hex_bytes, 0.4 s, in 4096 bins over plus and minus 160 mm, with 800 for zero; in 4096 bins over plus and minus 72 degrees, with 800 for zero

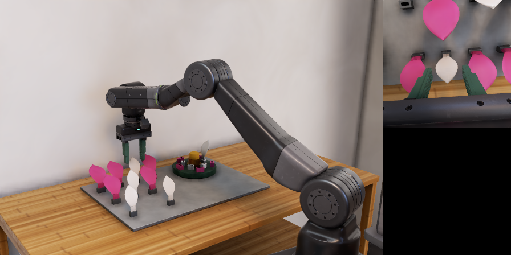R -188 530 1477, 0 100 0, -81 0 -59, 50. Base. Camera 1430, 0 27 96, 100 -1 0

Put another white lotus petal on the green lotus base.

8037F89188008008008BE800800800
